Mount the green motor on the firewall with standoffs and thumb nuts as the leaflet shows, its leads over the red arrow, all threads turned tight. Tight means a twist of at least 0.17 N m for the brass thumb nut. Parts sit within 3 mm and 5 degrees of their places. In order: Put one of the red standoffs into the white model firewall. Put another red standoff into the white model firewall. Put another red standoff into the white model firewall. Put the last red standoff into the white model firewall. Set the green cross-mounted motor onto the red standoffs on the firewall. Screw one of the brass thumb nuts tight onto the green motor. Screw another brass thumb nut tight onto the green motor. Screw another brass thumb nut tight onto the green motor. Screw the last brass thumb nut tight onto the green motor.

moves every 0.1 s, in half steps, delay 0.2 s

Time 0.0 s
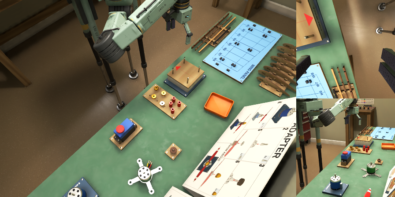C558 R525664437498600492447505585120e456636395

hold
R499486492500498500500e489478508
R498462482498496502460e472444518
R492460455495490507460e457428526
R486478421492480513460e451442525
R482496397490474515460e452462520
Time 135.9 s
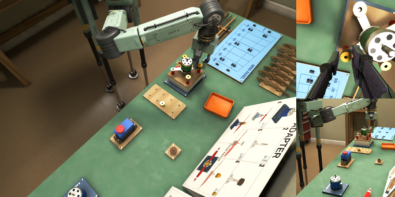C558 R546670399500600500407500538025e459632396

R500498500500380500500e500498500
R500500502500376500500e500498500
R500500500500378500500e502508498
R500500500500378500500e505520495
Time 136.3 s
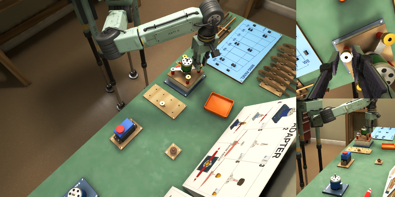C558 R546670399500600500412500452025e459632396

R500500500500386500490e500500500
R498500500500428500500
R498500500500484500500
R498500500500548500500e493484505
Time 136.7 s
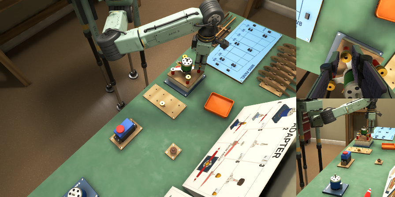C558 R546670399500600500477500403022e459634396

R500500500500596500500e491466511
R500500500500620500500
R500500500500620500500e494464513
R500500500500622500500
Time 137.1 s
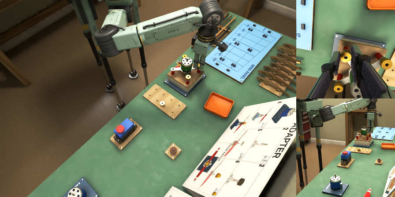C558 R546670399500600500448500415020e458630397

R500500500500622500500
R500500500500622502500e501488506
R500500502500622502500e502500500
R500500502500622500500
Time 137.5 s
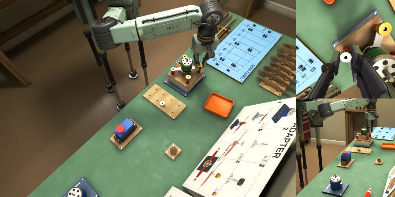C558 R546670399500600500401500485020e457624399

R500500502500624500500e500504498
R500498502500620500500
R500498502502622500500e498498502
R500498502502624500500e500500500
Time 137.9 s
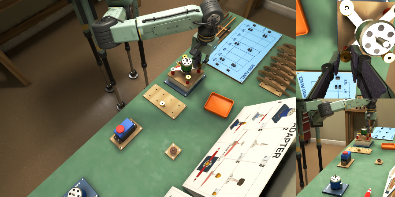C558 R546670399500600499433500575020e457623399

R500498502500622500500e500504498
R500498502500622500500e499508496
R500498502500620500500
R500498502500620500500e500500500
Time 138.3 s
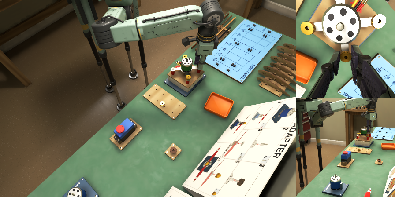C558 R546670399499600500517500599020e457623400

R500498502500620498500e498502498
R500498500500622498500e499508496
R500498500502622500500
R500498500502624500500e500502500
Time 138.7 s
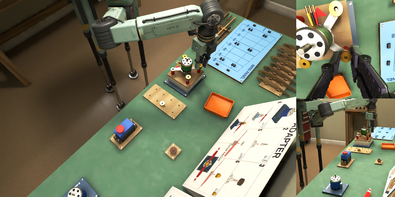C558 R546670399500600500586500551020e457623399

R500498500500624500500
R500498500498622500500e500504498
R500498500498624500500
R500498500500622500500
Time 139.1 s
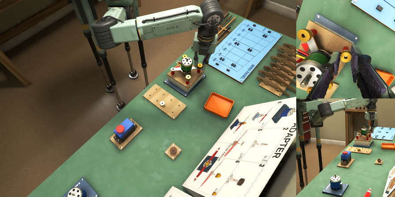C558 R546670399500600500594500465020e457623400

R500498500500614500500
R500498500500572500500
R500498500500528500500e498500500
hold
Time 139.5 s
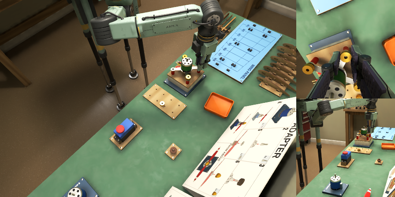C558 R546670399500600500538500407020e456620401

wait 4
R500496500
hold
hold
R498496500500498500510
R498498500500490500504
R500498500500452500500
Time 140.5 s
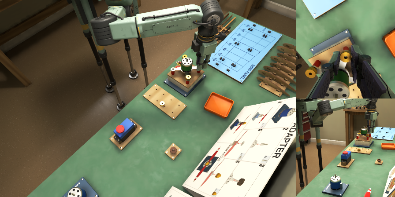C558 R546670399500600500533500406020e456620401

R500500500500410500500e504528487
R500502500500388500500
R500500500500384500500
R500500500500386500500e509532489
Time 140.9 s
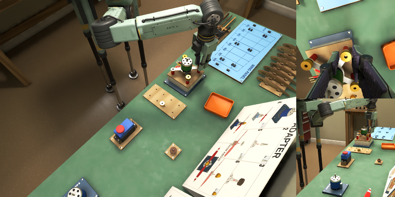C558 R546670399500600500562500422025e457623399

R500500500500384500500
R500502500500386500500e505528491
R500502500500386500500e502502500
R500500500500384500500e500496502
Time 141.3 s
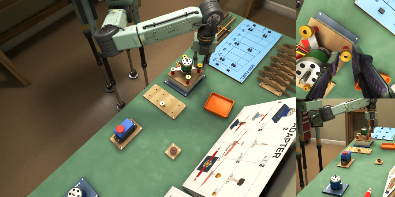C558 R546670399500600500600500494025e458631397

R500498500498384500500e502502500
R500500500500386500500e500498500
R500502500500386500500e504500499
R500500500500384500500e500500500
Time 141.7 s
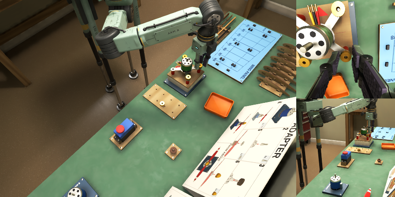C558 R546670399500600500571500571025e459632396

R502500500500386500500e498500500
R502500500500384500500e504502499
R502500502500384500500e500496502
R502500502500384500500e500500500
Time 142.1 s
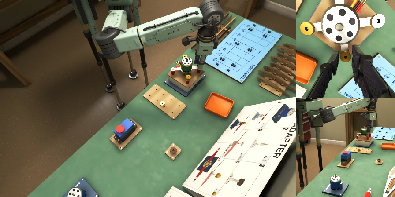C558 R546670399500600500507500600025e459632396

R500498500500394500475
R500500500500434500500
R498502500500484500500e498500500
R498500500500544500500
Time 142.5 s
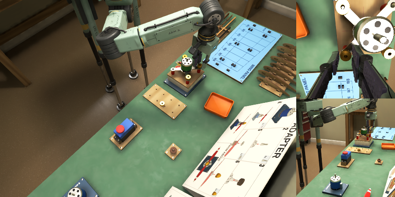C558 R546670399500600500425500566024e459633396

R498500500500586500500e491476507
R498500500500608500500
R498500500500612500500e491466511
R498500500500612500500
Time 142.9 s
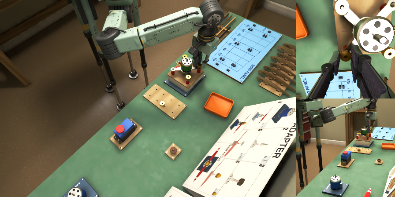C558 R546670399500600500439500579020e459631396

R498500500500612502500e492462515
R498500502500610502500
R498500502500610500500e498494502
R498500502500612500500
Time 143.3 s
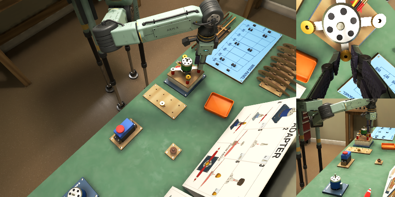C558 R546670399500600500515500599020e457625399

R498500502502610500500e500504498
R498500502502612500500
R498500502502610500500e500502500
R500500502500612500500e500502500
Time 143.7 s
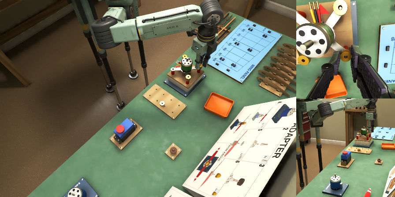C558 R546670399500600500581500558020e457623399

R500500502500604500500
R500500502500568500500
R500500500502528500500
hold
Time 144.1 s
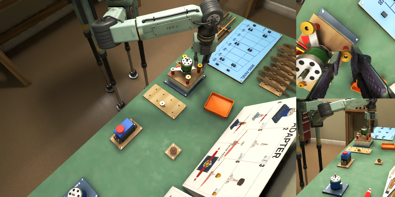C558 R546670399500600500599500484020e457622400

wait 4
R500502500
hold
hold
R500502500500516500500e501514494
R500502500500530500500e503518492
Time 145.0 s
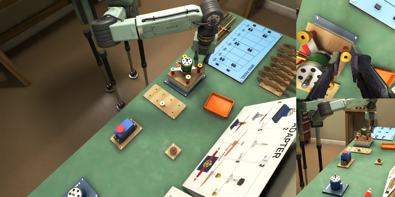C558 R546670399500600501596500473020e456622400

R500502500500526500500
hold
hold
R500502500500546500500
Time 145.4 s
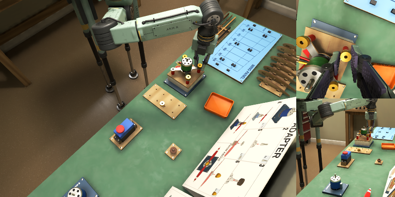C558 R546670399500600500592500461020e457624399

R500502500500586500500
R500500500500568500500e498494502
R500500500500526500500
R500500500500506500500
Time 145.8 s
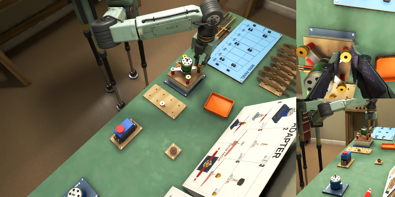C558 R546670399500600500575500434021e456622400

hold
R500500500500508500500
R500500500500546500500
R500500500500580500500
